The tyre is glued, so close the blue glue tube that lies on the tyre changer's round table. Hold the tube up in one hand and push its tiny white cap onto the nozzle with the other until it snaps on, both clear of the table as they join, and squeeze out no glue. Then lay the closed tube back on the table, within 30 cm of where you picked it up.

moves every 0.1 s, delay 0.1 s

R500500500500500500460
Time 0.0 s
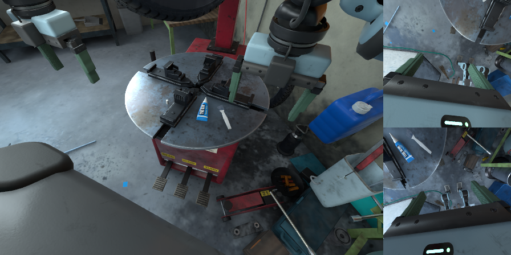C552 R535565309500600500590500457110e592520256 L431562334500600499590499457110e372531292

R498505505502499499460
R494512512506498498460
R488521520510497497460
R484528528513495496465
R482531533515494495500
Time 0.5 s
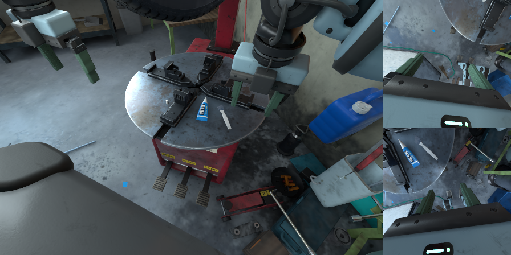C552 R532571315503599511592501461056e590522258 L431562334500600499590499457110e372531292

R482532534516495495500
R481532534517495495500
R481532534517494494500
R481532534516494494500
R481532533516495495500
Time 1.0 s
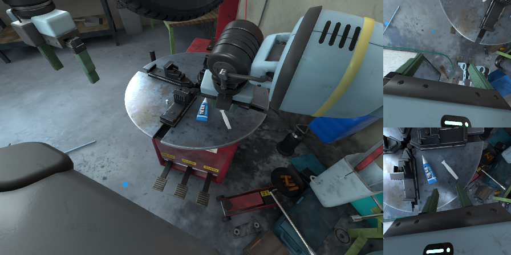C552 R521589333510591540596502472042e579530265 L431562334500600499590499457110e372531292

R481531533517495495500
R482530533517495495500
R484525528514495496500
R488518520510496497500
R494510511506498498500
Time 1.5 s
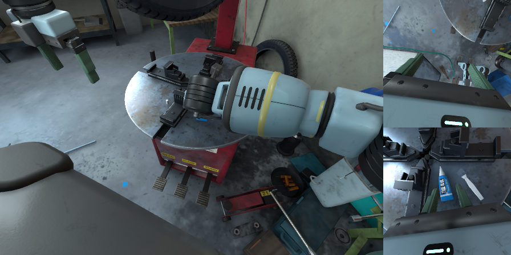C552 R511604350512576564598500481042e565541269 L431562334500600499590499457110e372531292

R498504504
hold
hold
R500500500
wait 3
Re501506500
Re505512498
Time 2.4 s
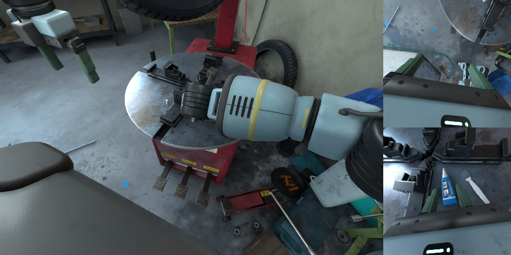C552 R510606352512573567598500482042e562543270 L431562334500600499590499457110e372531292

R500501500e504515498
R501506504e499514499
R501511510
R500515513
R501516514500499500495
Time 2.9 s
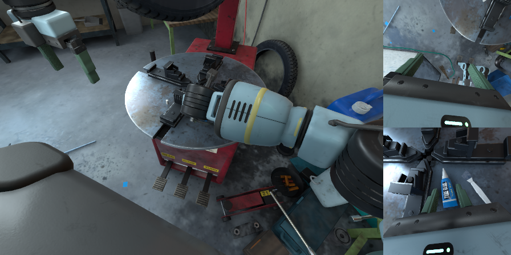C552 R511609354512573567598500482042e562550269 L431562334500600499590499457110e372531292

R501515513
R502512511501500500495
R501508506
R501503502500500500495
hold
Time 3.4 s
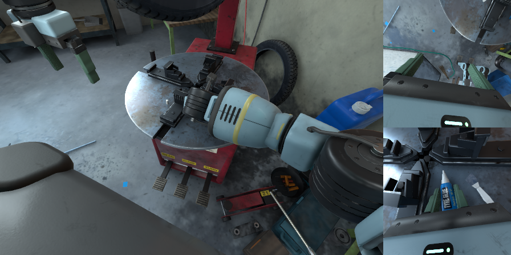C552 R511616360512573567598500483030e556555269 L431562334500600499590499457110e372531292

R500500500500500500495
hold
R500500500500500500495
R500499500
R499492500501497501505
R497481499503493502500
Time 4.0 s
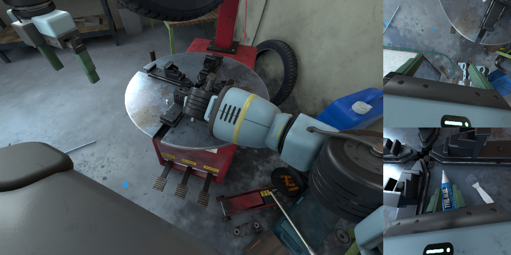C552 R511616360512573567598500483027e556555269 L431562334500600499590499457110e372531292

R495473497504490502500
R494471494505487503500 L501500500500500500460
R492475493506484503500 L505505504500500500460
R492480492507483503500 L512513510500500500460
R491484491507484504500 L520522517500500500460
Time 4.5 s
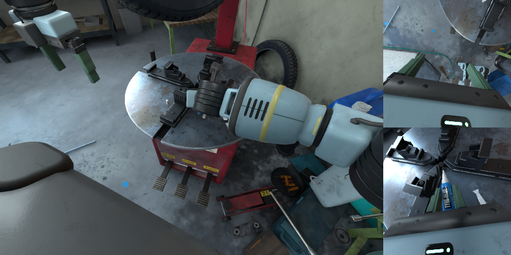C552 R508603357494567574600505504026e569548268 L432563335500600499590499457096e372531293

R491487490506484504500 L528528522500500500460
R490488489506484503500 L532532525501500500460
R490488489507484503500 L532533525501500500468
R490489488507483504500 L532533526e529499524
R491490488506483504500 L533533526e531498523
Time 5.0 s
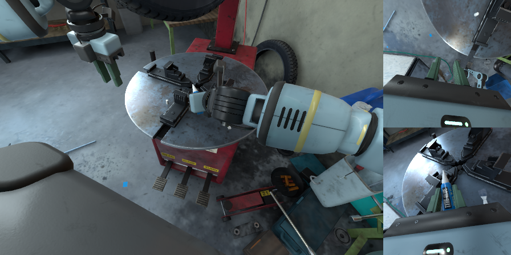C552 R503595351467556576593508535026e582547264 L446578346500600499590500457024e383530304

R491490488506484503500 L533534526
R491490488506484503500 L532534526
R491490487507484503500 L532533526
R491489487507484504500 L532532525
R491490487506484504500 L526526521
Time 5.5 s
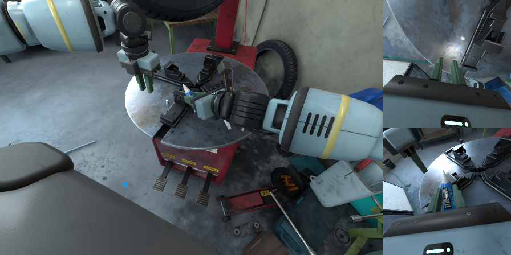C552 R498590345441544567577508563026e589545261 L464597361500600499590500457021e402533316

R491489487506483503500 L518518515
R491489486507483503500 L510510509
R491489486507484503500
R492491487505486503500 L501500500501500500500
R493492489504488502500
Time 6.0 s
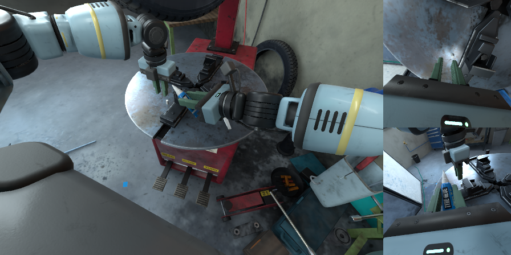C552 R493584337420532550554503584026e590537260 L473606368500600499590500457021e413537321

R496495493503492502500
L500500501
hold
hold
L506506499
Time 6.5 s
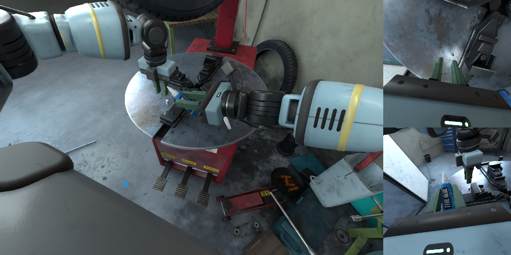C552 R491582334413528541543500590026e589535261 L473606368500600500590500457021e413537321

L511513498e510502503
L509517498
L505518499
L502518500
L501515500
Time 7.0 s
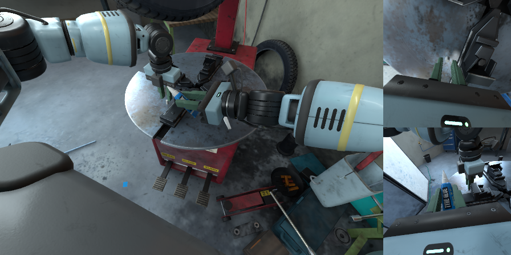C552 R491581334413528541543500590026e589535261 L476612367500600500590500457021e417539322

L500508500
hold
hold
L500500500500500500479
hold
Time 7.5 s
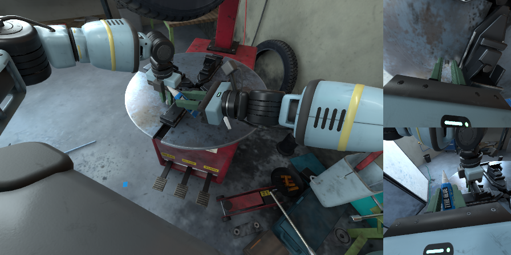C552 R492581334413528541543500590026e589535261 L477617367500600500590500457021e417541322

hold
hold
hold
hold
L501488498498500497500
L501475496497500493500
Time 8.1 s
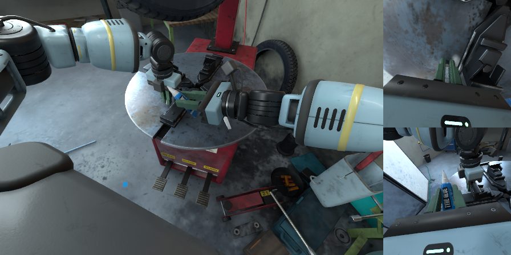C552 R492581334413528541543500590026e589535261 L477616367500600500590500457009e417541322

L500463492495500489500
L500456489493500486500e476486492
L500459486492500484500
R500500500 L500465483492500483500
L499470482491500483500
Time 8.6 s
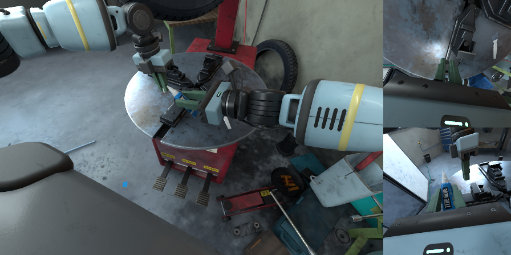C552 R491581334413528541543500590026e589535261 L477595361525596489587473459009e406536318

L499473481491500483500
L499475480492500483500
L498476481492500483500
L498475481491500483500
L498474481491501483500
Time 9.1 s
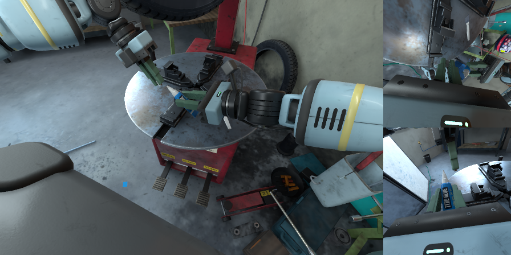C552 R491581334413528541543500590026e589535261 L476580351554580475573441466009e392538311

L499475480492501483500
L500477481492500484500e483502487
L504488484494500488500e489502491
L509498488497500493500e495501496
L508502493e500502500
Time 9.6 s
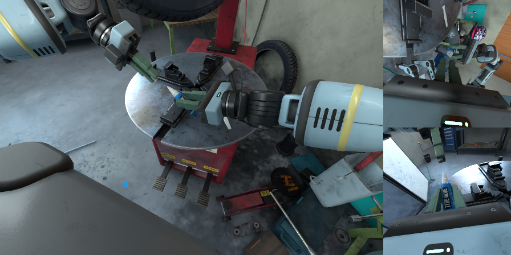C552 R492582334413528541543500590026e590535261 L477570341573559466553419474009e383540305

L503501498e500501500
hold
hold
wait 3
L505502500
L510504500
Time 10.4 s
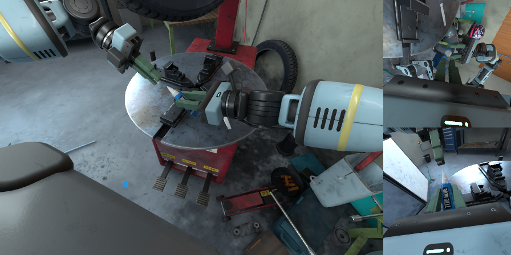C552 R491582334413528541543500590026e589535261 L478570340574558466553419475009e383541305

L510504499
L506504498
L505504498
L505504498
L505504498
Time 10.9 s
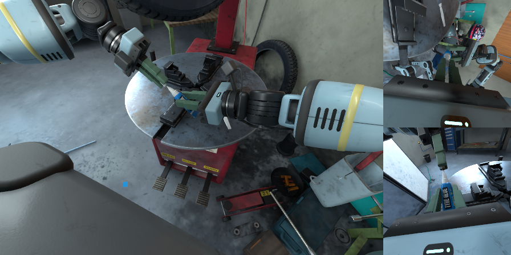C552 R492582334413528541543500590026e589535261 L483573339574558466553419475009e385541306

L505504497
L505504497
L505504498
L505504497
L505504497
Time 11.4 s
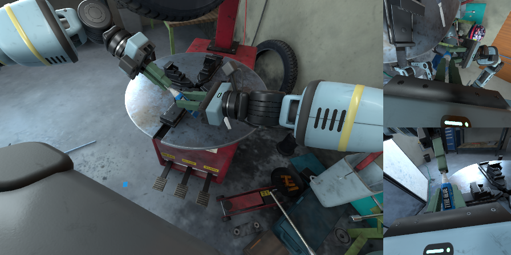C552 R492582334413528541543500590026e590535261 L485574338574558466553419475009e386542307

L504503497
hold
hold
L499500499
L496497500
L496497501
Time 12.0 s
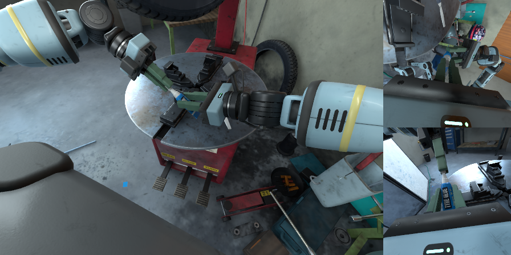C552 R492582334413528541543500590026e590535260 L485575338574558466553419475009e386542307

L497498501
L498498501
hold
hold
R501501500500500499500 L499499501
hold
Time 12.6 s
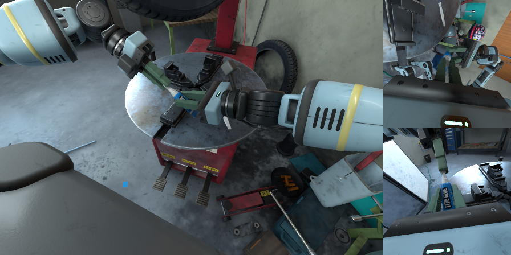C552 R491581334413528541543500590026e589535261 L484574338574558466553419475009e386542307

hold
L499499501500500500521
hold
hold
hold
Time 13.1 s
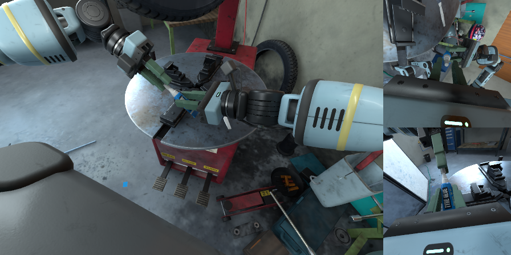C552 R491582334413528541543500590026e589535261 L484574339574558466553419475030e386542307

L499500500
L493496501
L486491502500500500515
L475489498
R501501500 L466489493
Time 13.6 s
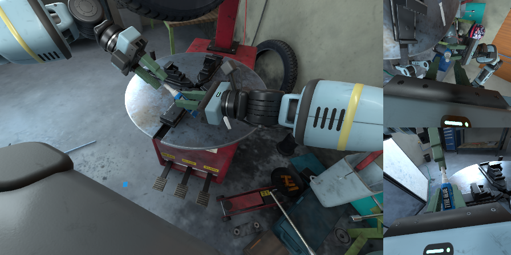C552 R491582334413528541543500590026e589535261 L479571339574558466553419475042e384541305

R506507502497504497500 L463491489
R511514505495508494500 L465493489
R515519506493511492500 L473495491
R517522506492512490500 L482497494
R519523507491512489500 L491499497
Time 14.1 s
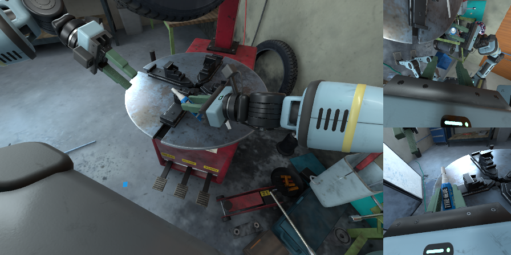C552 R497588336422540549554503584026e590533260 L462567334574558466553419475045e373541294

R518522507491512490500
R518522507492512490500 L500500500
R518523506492512490500
R518524505492513490500
R518526505492513490500
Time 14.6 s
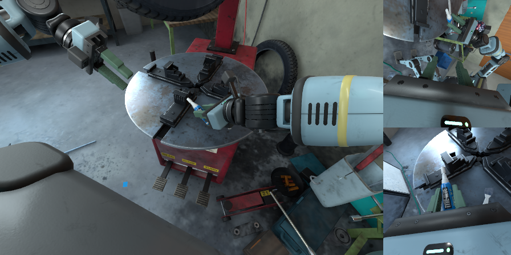C552 R507601340444561556572503569026e583525262 L461567333574558466553419475045e372541293

R514529504493510491500
R510528503494508493500
R505523501497505496500
R502515500
R501508500
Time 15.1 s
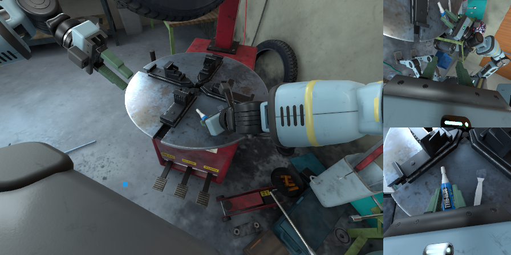C552 R512615341462573557582499557026e574525265 L461567333574558466553419475045e372541293

R500502500500500500500
hold
hold
R500500500500500500517
hold
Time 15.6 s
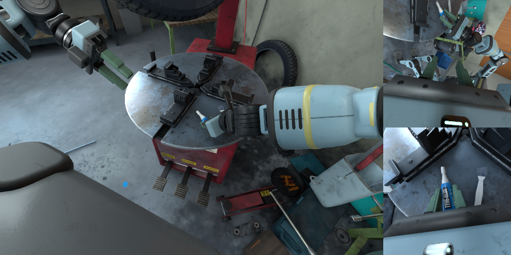C552 R512616341462573557582499557029e574527266 L461567333574558466553419475045e372541293

hold
hold
R499498500
R499488500
R500477500
R500465499e493466493
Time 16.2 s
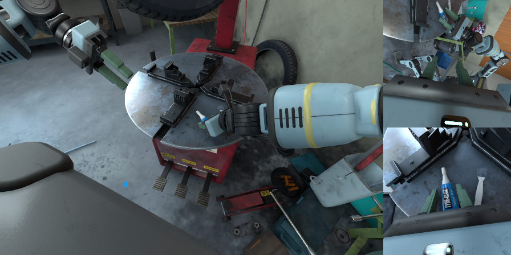C552 R512614341462573557582499557043e574525265 L461567333574558466553419475045e372541293

R500457499e493462490
R500463500e495469490
R499475500e498480492
R499488500
hold
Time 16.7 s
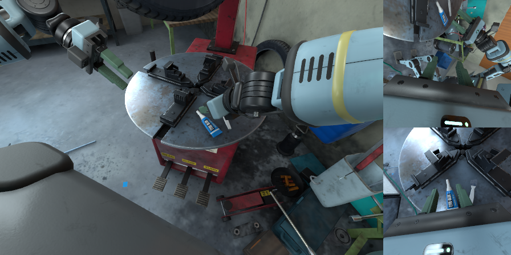C552 R512596341462573557582499557043e571508261 L461566333574558466553419475045e372541293

hold
R500500500
hold
hold
hold
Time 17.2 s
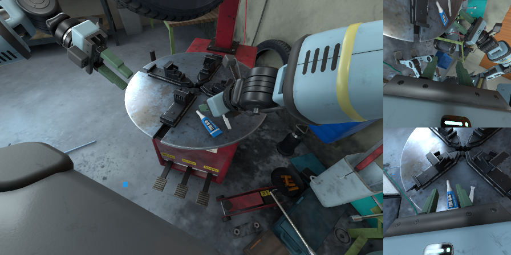C552 R512595341462573557582499557043e571508261 L461566333574558466553419475045e372541293

hold
hold
hold
hold
hold
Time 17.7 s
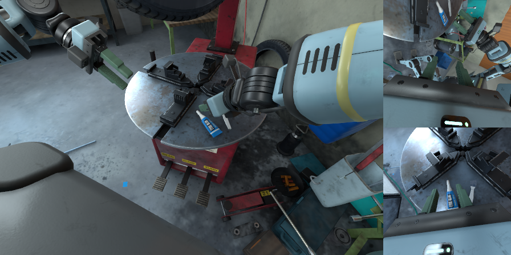C552 R512595341462573557582499557043e571508261 L461566333574558466553419475045e372541293

done
